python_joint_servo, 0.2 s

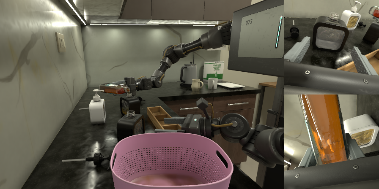R joints 70 49 -121 82 47 -8 -4, 705 -320 142, 90 43 -2, -4 4 -100, 54. L joints 54 35 -120 114 65 -32 -141, 526 92 90, 85 -51 -14, -52 -86 0, 90. Torso joints 801. Camera 651 585 331, -11 -96 -25, -99 12 -3
right.servo_j([1.225, 0.863, -2.113, 1.438, 0.821, -0.144, -0.066])
right.gripper.move(0.054)
left.servo_j([0.939, 0.607, -2.098, 1.990, 1.135, -0.558, -2.466])
left.gripper.move(0.090)
torso.move(0.801)

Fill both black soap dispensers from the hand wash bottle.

right.servo_j([1.230, 0.867, -2.115, 1.446, 0.822, -0.147, -0.080])
right.gripper.move(0.044)
left.servo_j([0.938, 0.608, -2.099, 1.991, 1.137, -0.556, -2.469])
